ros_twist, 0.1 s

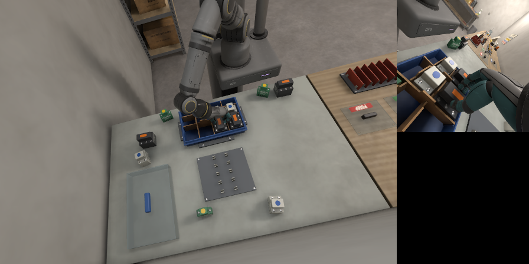R 372 -156 83, 0 0 -100, 0 100 0, 28, tips 14 17 105, 18 58 106, 3 58 105. Base. Camera 781 -211 773, -48 -5 -87, 19 97 -17

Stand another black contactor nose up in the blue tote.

twist: {linear: {x: -0.012, y: -0.120, z: 0.052}, angular: {x: 0.00, y: 0.00, z: -0.62}}
gripper: {position: 0.042}
thumb: {thumb_x: -0.005, thumb_y: -0.020, thumb_z: 0.000}
index: {index_x: 0.000, index_y: 0.035, index_z: 0.000}
middle: {middle_x: 0.000, middle_y: 0.028, middle_z: 0.000}
cmd_vel: {linear: {x: 0.000, y: 0.000}, angular: {z: 0.00}}
